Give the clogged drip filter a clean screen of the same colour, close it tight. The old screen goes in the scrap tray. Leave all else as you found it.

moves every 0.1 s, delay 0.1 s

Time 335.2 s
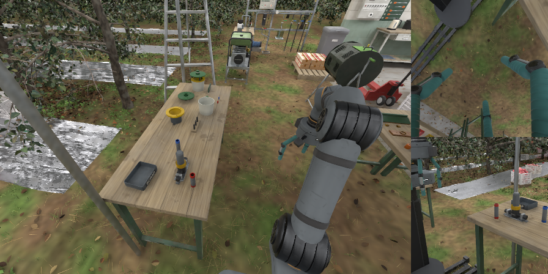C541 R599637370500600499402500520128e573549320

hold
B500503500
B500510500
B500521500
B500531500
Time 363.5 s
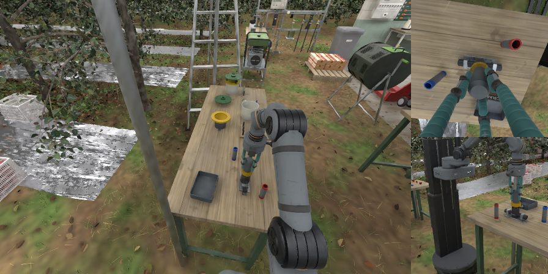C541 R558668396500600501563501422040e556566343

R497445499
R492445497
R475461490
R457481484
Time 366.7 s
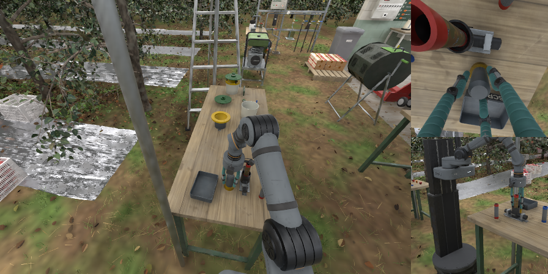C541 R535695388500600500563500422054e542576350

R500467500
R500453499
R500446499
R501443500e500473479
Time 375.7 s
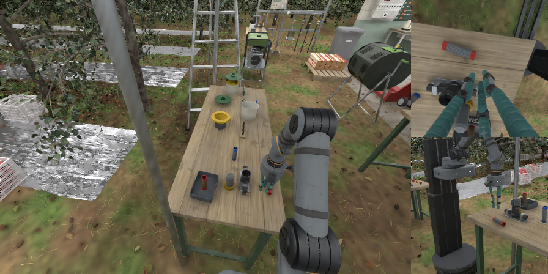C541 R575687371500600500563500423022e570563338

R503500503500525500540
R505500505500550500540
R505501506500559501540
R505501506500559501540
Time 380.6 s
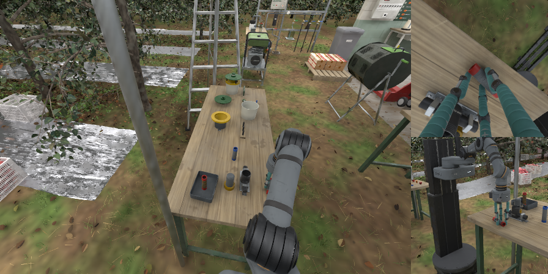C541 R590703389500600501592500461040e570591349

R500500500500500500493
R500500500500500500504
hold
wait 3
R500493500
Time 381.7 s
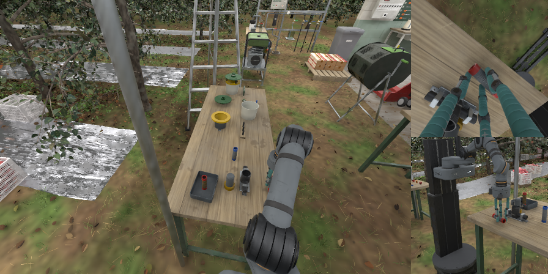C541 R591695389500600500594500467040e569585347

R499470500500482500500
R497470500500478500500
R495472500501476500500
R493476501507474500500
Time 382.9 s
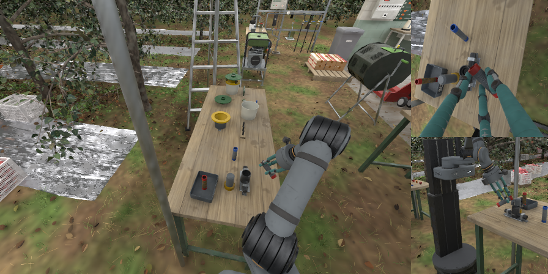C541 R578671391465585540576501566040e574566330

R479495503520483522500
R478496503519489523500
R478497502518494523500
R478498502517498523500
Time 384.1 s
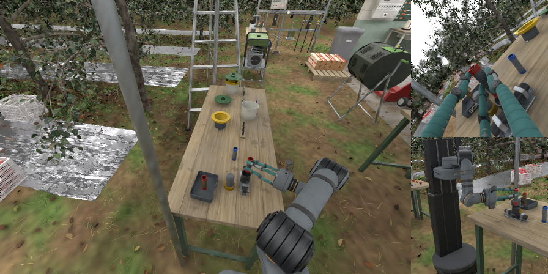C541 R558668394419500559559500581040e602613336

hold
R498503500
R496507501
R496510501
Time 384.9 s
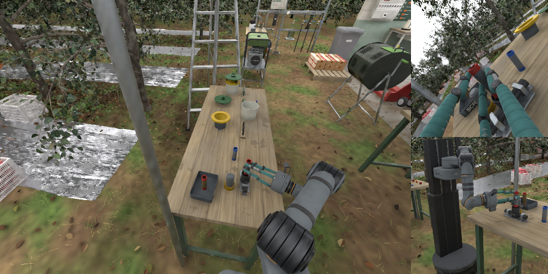C541 R556673394419500559559500581040e601617337

R501509500
R500509500
R500508500
hold
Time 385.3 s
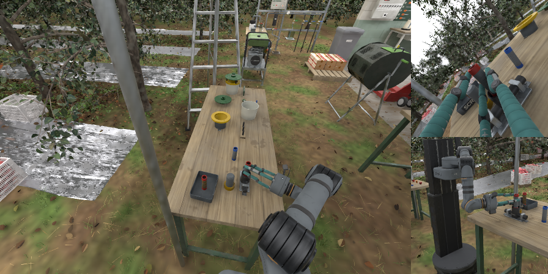C541 R556677394419500559559500581040e601622337

hold
hold
R500500500500500500516
hold
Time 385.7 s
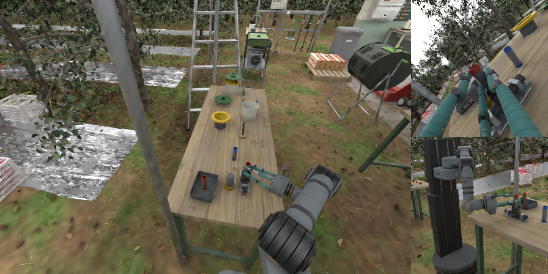C541 R556677394419500559559500581040e601622337

hold
hold
hold
hold
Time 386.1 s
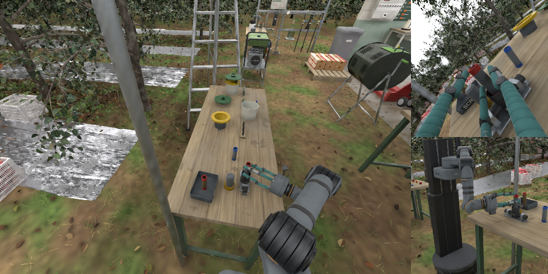C541 R556677394419500559559500581056e601622337

R504499497
R511498492
R517492488
R520484486
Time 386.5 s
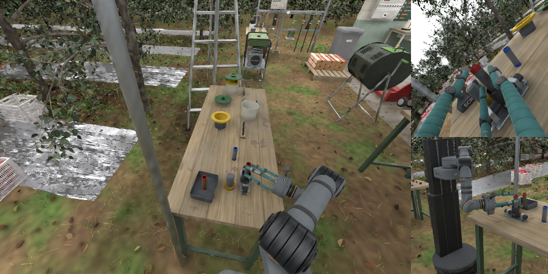C541 R559677392419500559559500581056e603621335

R516476488500500497508
R510471493498499491500
R502469497499498483500e486440492
R500468498502497477500
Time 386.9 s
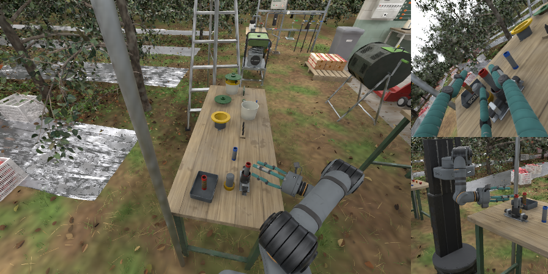C541 R565666388420509559559496581064e607608331

R496472498504495472500
R494478499505493469500
R490484500505489467500
R487490501505486465500
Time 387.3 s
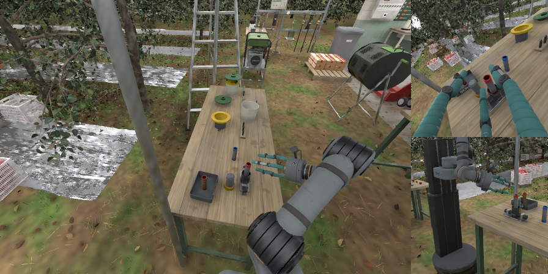C541 R564655387426540555544468584064e594580327

R484495501505483464500
R483498500504481464500
R483499500502478465500
R483501500500475466500
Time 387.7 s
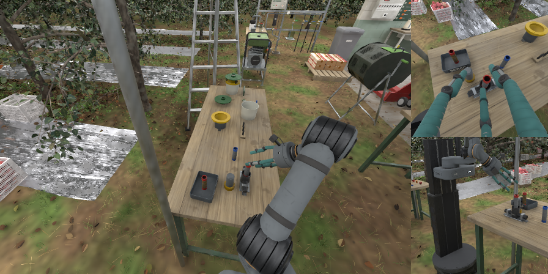C541 R556653387447576538491451587064e566560324

R482502501499472467500
R479503502498471470500
R474503502496471473500
R469503501494471476500
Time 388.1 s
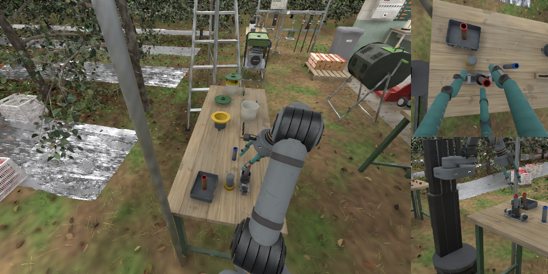C541 R549654387471594520442466574064e551556325

R469507501494471479500
R472516501493472482500
R479524500494473487500
R490530500496475492500
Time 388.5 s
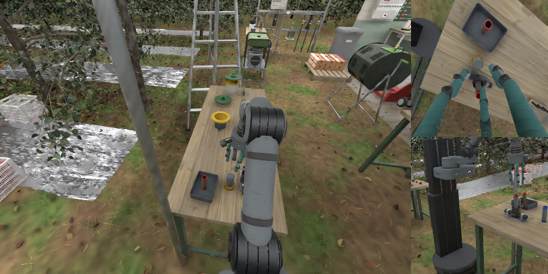C541 R537659388495600503410494543064e535558332

R498531500498478496500
R501526500499482499500
R500518500500487500500
hold
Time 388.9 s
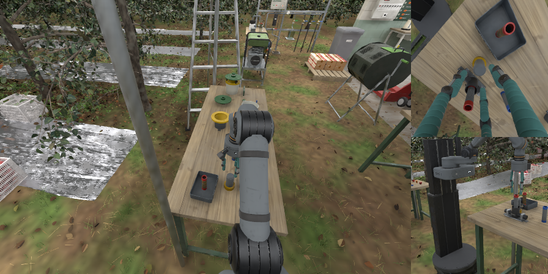C541 R535671388500600499401500514064e532565338

R500501499
hold
hold
hold
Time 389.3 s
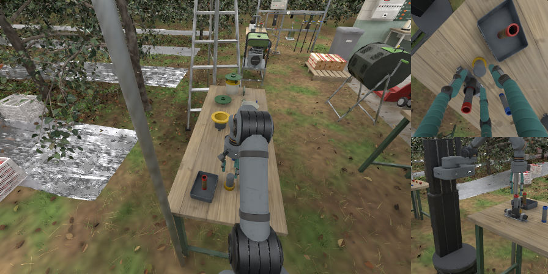C541 R535672388500600500401500511064e532566339

R500518500
R500535500
R499543500e498524513
R499542500500500500469e498526513
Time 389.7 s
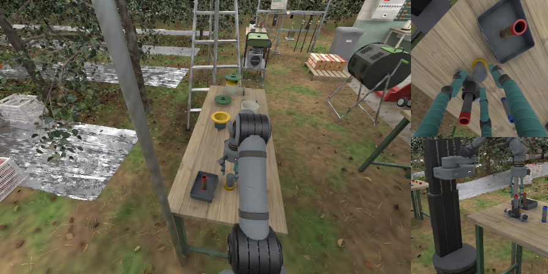C541 R535684388500600499401500511064e532572343

R499534500e499521510
R501524500e500515506
R501513500
hold
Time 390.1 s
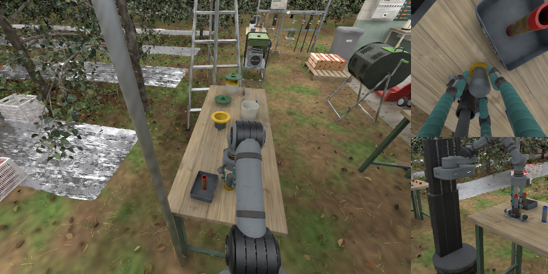C541 R535695388500600500401500511043e532579346

hold
hold
hold
hold
R500484500500498500490
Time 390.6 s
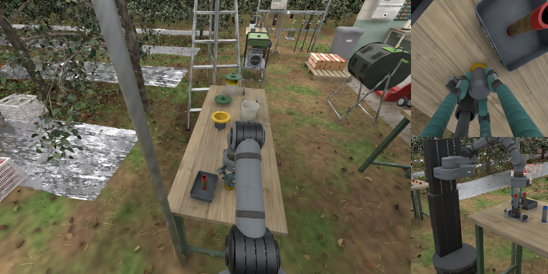C541 R535695388500600500401500511040e532579346

R500467500500494500500
R500456499500479500500
R500453499500463500500
R500453500499456500500
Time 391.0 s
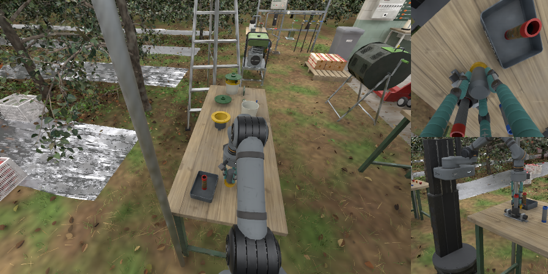C541 R535681388500600501401500489040e532568341

R500454500499454500500
R500453500500453500500
R501454500500454500500
R505454502500454499500
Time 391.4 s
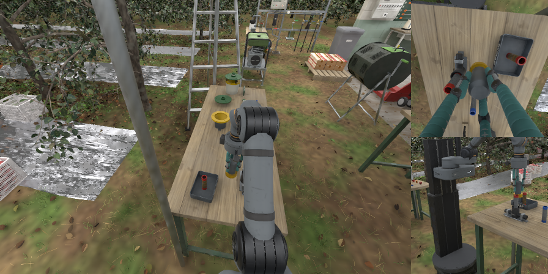C541 R535663388500600501424500435040e534560336

R512459504499454499500
R525473509499454500500
R538487514500454500500
R544498516500455500500
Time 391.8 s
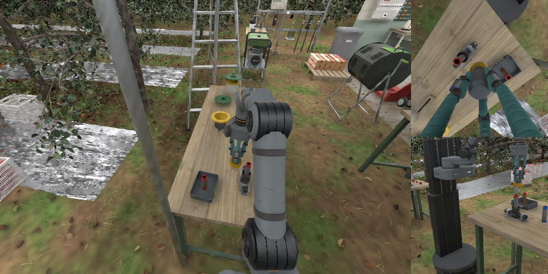C541 R541646390500600500483500401040e540556333

R541504515500458500500
R528513510501469500500
R514520505501482499500
R504514502501492499500
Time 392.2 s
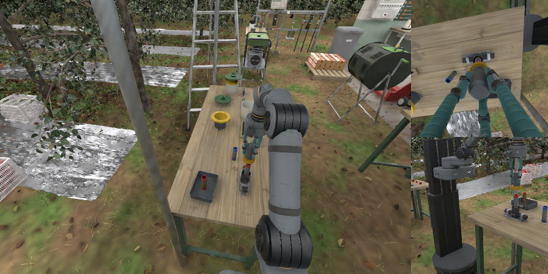C541 R557649395499600500544500410040e552561339

R500505501
hold
hold
hold
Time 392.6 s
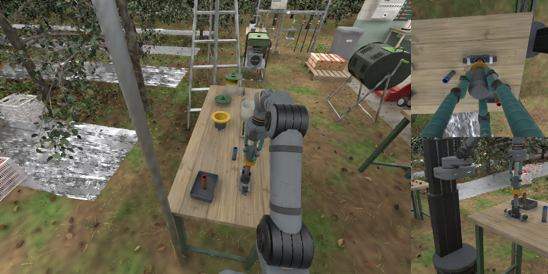C541 R558652396500600500547500412040e553561339

hold
R500511500e496503503
R500523500
R499533500
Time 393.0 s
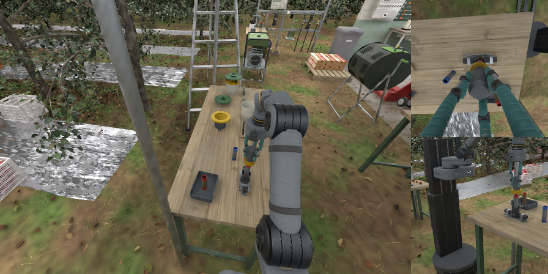C541 R558655396499600500547500412040e552563341

R500538500
R501536500
R500529500
R500521500
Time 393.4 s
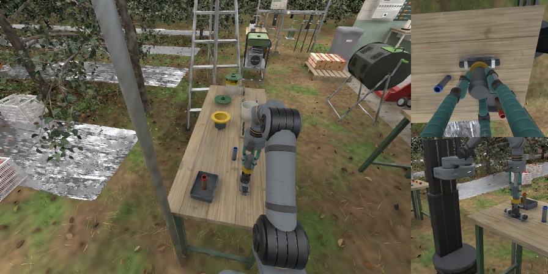C541 R558670396500600500547500412040e552568345

R500516499
R500512500
R500511500
R500507500
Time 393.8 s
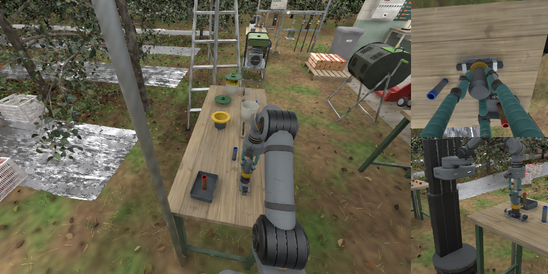C541 R558677396500600500547500412040e552571347

hold
hold
R500501500500500500526
hold
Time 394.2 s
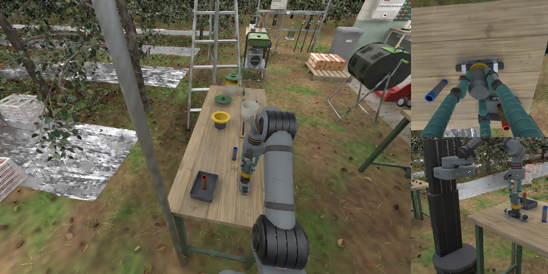C541 R558678396500600500547500412040e552571347

hold
hold
R500500500
hold
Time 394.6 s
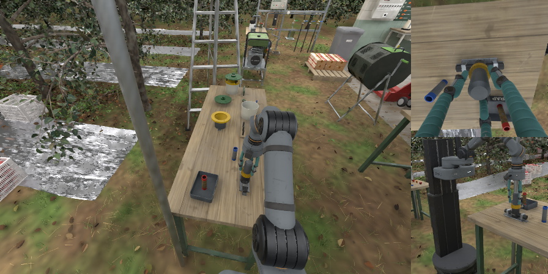C541 R558679396500600500547500412062e552571347

R500502500500498500503
R500510500500485500500
R500518500500472499500
R501521501500468499500
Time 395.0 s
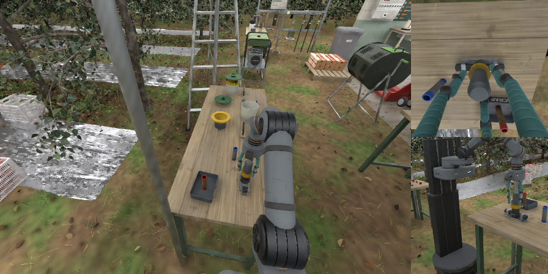C541 R558682396500600500560500420069e553574349

R500519501500470500478
R500511500501482500500
hold
hold
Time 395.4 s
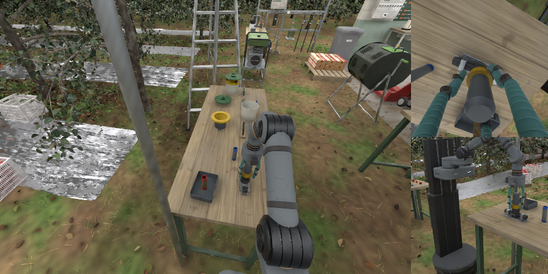C541 R558688396500600500584500446060e553576350

hold
hold
hold
hold
